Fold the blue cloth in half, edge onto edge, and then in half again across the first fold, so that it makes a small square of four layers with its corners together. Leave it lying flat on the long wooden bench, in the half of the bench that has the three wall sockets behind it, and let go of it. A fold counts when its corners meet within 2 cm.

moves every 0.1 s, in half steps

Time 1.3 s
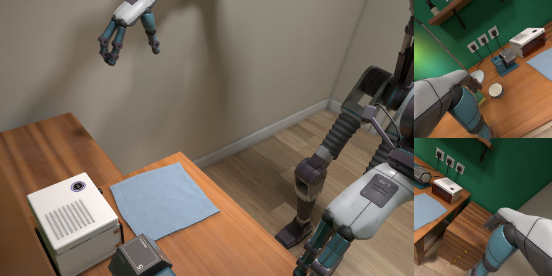C538 R459601467500600501423500437119t521486652i530630654m506630655e525560588 L563616325500600500577500564119t521513652i530370654m506370654e675626365

hold
R503502493t500503501i500497501m500496500 L493502506500502500500t500497501i500503501m500504500
R509506480500498500500t500507501i500493501m500493500 L484502513500506500500t500493501i500507501m500507500
R515512461500496500500t500510501i500490501m500490500 L467506525500508500500t500490501i500510501m500510500
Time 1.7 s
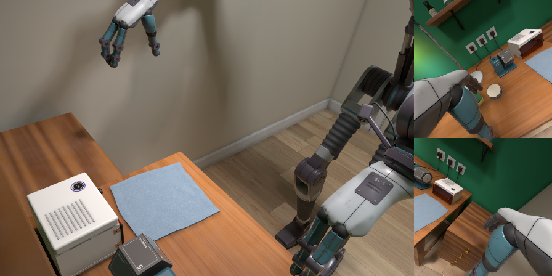C538 R460602464500600501423500436112t521492653i530624655m506625654e524562587 L561617327500600500578500562112t522508653i530376655m506375654e674626365

R519516445500494500500t500511500i500490500m500489500 L454508532500510500500t500489500i500510500m500511500
R523522436t500510500i500490500m500489500 L444512539499510502500t500490500i500510500m500511500
R526524435499496502500t500510500i500490500m500489500 L443512541499510502500t500490500i500510500m500511500
R527526437497496501500t500511500i500489500m500489500 L445514542500510500500t500489500i500511500m500511500
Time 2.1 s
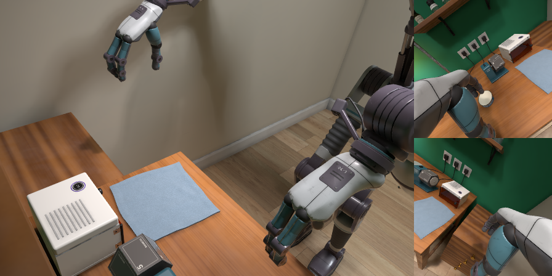C538 R465606452499600501425500434086t521504653i530611655m506611654e521571578 L551619335500600500583500556086t522496653i530389655m506389654e667627367

R524526439497494501500t500511500i500490500m500489500 L445514542500510500500t500489500i500510500m500511500
R524530439t500512500i500490500m500489500 L445516542501508503500t500488500i500510500m500511500
R524534439500496500500t500511500i500490500m500489500 L445518542501508503500t500489500i500511500m500511500
R523536440500496500500t500510500i500489500m500489500 L446518540499510502500t500490500i500511500m500511500
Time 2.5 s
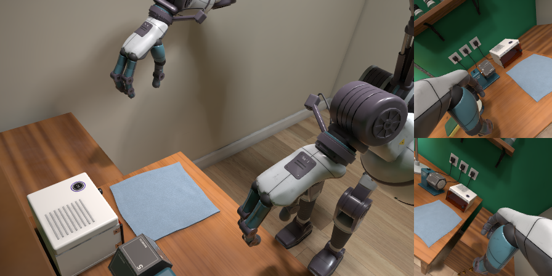C538 R470612439499600500427500431059t521518653i530598655m506597655e519579568 L539622343500600500586500551058t522482653i530403655m506403655e660627370

R523540442500494500500t500508500i500495500m500495500 L448520541499510502500t500492500i500505500m500505500
R522542444t500502500i500495500m500495500 L448524541499510502500t500498500i500504500m500505500
R521544446497496501500t500502500e506542455 L449526539499510502500t500498500i500503500m500502500
R520546448497496501500t500502500i500496500m500498500e509542458 L447526538499510502500t500498500i500504500
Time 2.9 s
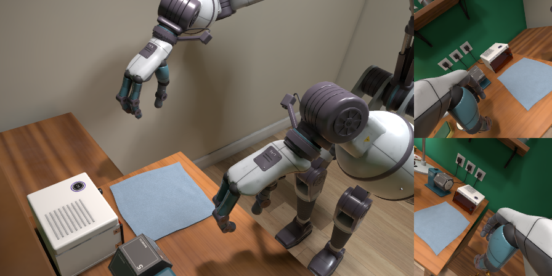C538 R474621428499600499429499429048t521523653i530591655m506591655e519587558 L529627351499600499589501545047t522477653i530409655m506409654e653628374

R519552451499496502500t501513498i500490498m500496499e508538462 L449530537502508501500t501487498i500510498m500505499
R517554455500496500500t500502500i500500499m499500500e507534464 L451534538502508501500t500498500i500500499m500501500
R516556457500496500500i500502500m500501500e510534467 L454538537499510502500i500497500m500499500
R517554461497494501500i500505501e513532471 L455536533499510502500i500495501e487498505
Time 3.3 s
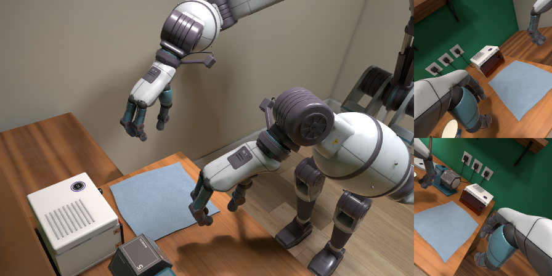C538 R477632418499600500432499427043t522527653i530590654m506591654e521594550 L519634359499600499592501539042t522473653i530410654m506410654e647628378

R514554467 L461538529499510502500m500499500e493488486
R510548476500496500500 L469532522499508502500e500488480
R508538482500496500500t500499500 L478528517501510503500t500501500e500494489
R505522489 L486520512
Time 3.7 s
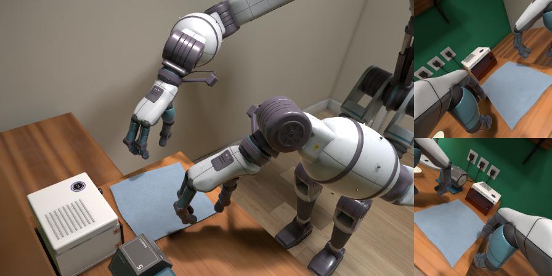C538 R479641414499600499434499425045t521526653i530591655m506591654e523599546 L513641363499600499594501533044t521474653i530409655m506409654e646626375

R502510496
R501500498
hold
hold
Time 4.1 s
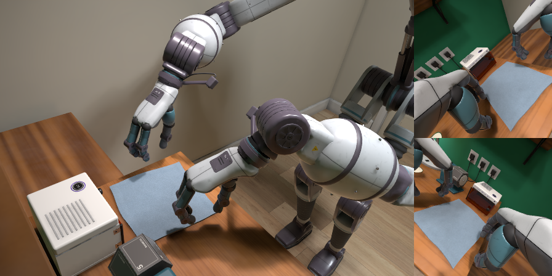C538 R479641413499600499434499425045t521525653i530591655m506591654e523600545 L513641364498600500594502533045t521475653i530409655m506409654e646626376

R503504484 L485504504
R503508468 L469508511
R502514455 L456514516e467482495
R498518454 L453518513e473472477
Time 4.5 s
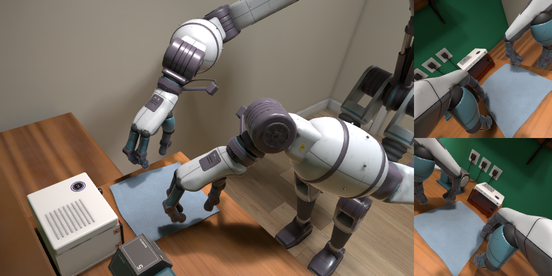C538 R479643407499600499434499425045t521525653i530591655m506591654e523601540 L506643366498600500594502533045t521475653i530410655m506409654e642625376

R499522452 L455524509e474468469
R495526456 L458530506500502500500e477472473
R493530466 L464532502e480482485
R489530474 L470530498e485492500
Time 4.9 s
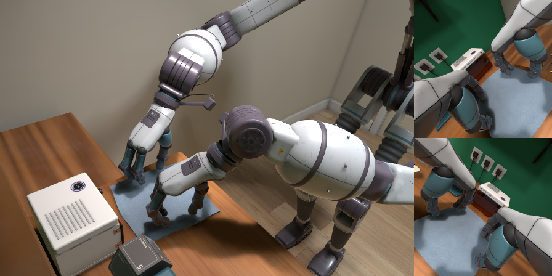C538 R478649399499600499434499425045t521525653i530591655m506591654e524604531 L498649367499600499595501532045t521475653i530410655m506409654e636619371

R489526485 L481526498e491500507
R491518490 L489518495
L497510497
hold
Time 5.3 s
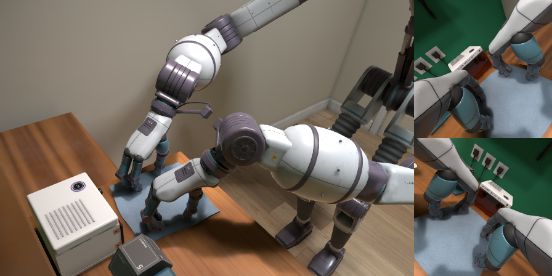C538 R477652397499600499434499425045t521525653i530590655m506591654e524606529 L496652366499600500595501532045t521475653i530410655m506409654e635619372

hold
hold
R500502500
hold
hold
R500502500
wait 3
R498506499 L496504498
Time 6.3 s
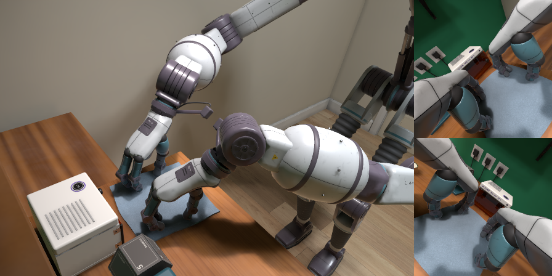C538 R477652397499600499434499425045t521525653i530590655m506591654e524606529 L497652366498600500595502532045t521475653i530409655m506409654e635619372

R496510498 L494508498
L496508498
hold
Rt500501500i500501500m500500501
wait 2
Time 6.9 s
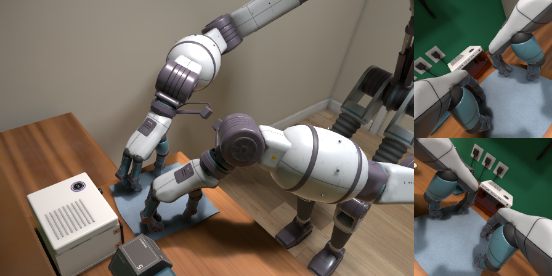C538 R477652397499600499434499425045t521524653i530590655m506590655e524606528 L496653366499600500595501532045t521475653i530410655m506409654e634619373

Li500499500
Rt500502500i500499500m500498500 Lt500498500i500502500m500501500
R498508499t500505500i500495500m500495500 Lt500495500i500505500m500504500
hold
Rt500505500i500495500m500495500 Lt500495500i500505500m500504500
Rt500505500i500495500m500495500 Lt500495500i500505500m500504500
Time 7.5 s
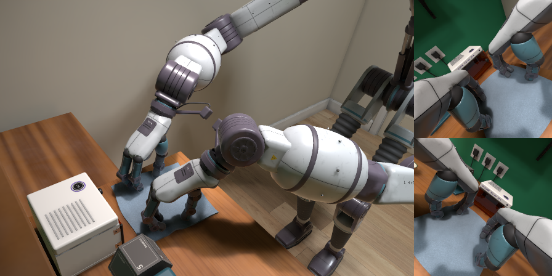C538 R477652397499600499434499425037t521527653i530585655m506585655e524606528 L496653366499600500595501532037t521472653i530415655m506414654e634619372

Rt500505500i500495500m500495500 Lt500495500i500505500m500504500
Rt500505500i500495500m500495500 Lt500495500i500506500m500504500
Rt500506500i500495500m500495500 Lt500495500i500506500m500504500
Rt501506500i500495500m500495500 Lt500495500i500506500m500504501
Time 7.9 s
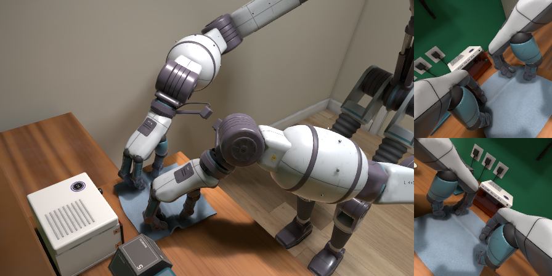C538 R477652397499600499434499425027t521532654i530579655m506579655e524606528 L496653366498600500595502532027t521467654i530421655m506419654e634619373

Rt501506500i500495500m500495500 Lt500495500i500507500m500504501
Rt501506500i500494500m500495500 Lt500494500i500507500m500505500
Rt500506500i500494500m500495500 Lt501494500i500507500m500506500
Rt500507500i500494500m500494500 Lt501494499i500508499m500506499
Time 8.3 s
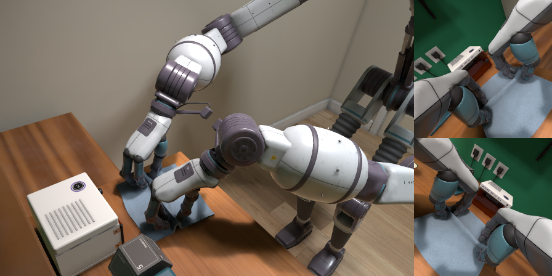C538 R477652397499600499434499425017t521536654i530574655m506574655e524606528 L496652366498600500595502532016t521462654i530427656m506424655e634619373

Rt500507500i500494500m500494500 Lt500494500i500508499m500505500
Rt501507499i500493499m500494499 Lt500495500i500508499m500505500
Rt501508499i500493499m500494499 Lt500495500i500507499m500505500
Ri500493500m499495500 Lt500494500i500507499m500505500
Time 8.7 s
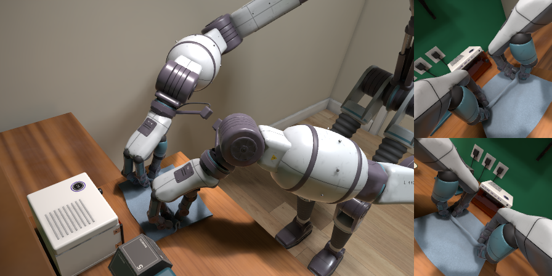C538 R477652397499600499434498425004t521543654i530567655m506567654e524606528 L496652366498600500595502532004t521457654i530434656m506431655e634619373

Rt500501500m499495500 Lt500493500m500505500
Ri500494499m500495500 Lt500497499i499503499m500505500
R497510501500500500500t500505499m500499499 Lm500506500
Rt501510498i499494498m501498499 Lt500493498i499504498m500501499
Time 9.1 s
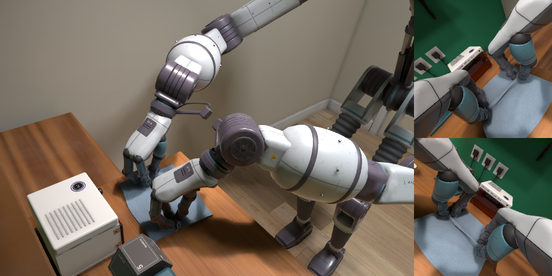C538 R477652396499600499434498425002t521542654i530564655m506564655e524606528 L496652366498600500595502532001t521458654i530437655m506436655e634619373

Rt501514496i499492497m500497498 Lt501489498i500506498m500501499
Rt501515496i499491497 Lt501485496i500508497m500501498
Lt502483496i500509497
Lm500503499
Li499509497m500502499
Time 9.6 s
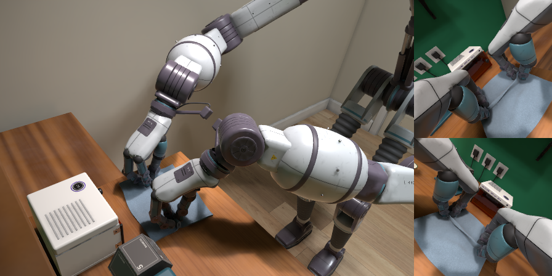C538 R477652396499600499434498425001t521543654i530564655m505564654e524606528 L496652366498600500595502532000t521456655i531436655m506436654e634619373

hold
hold
R497494501 L499492497t501484495m500503499
R496478500 L497476497
R492452499498500504500 L494452493497500503500
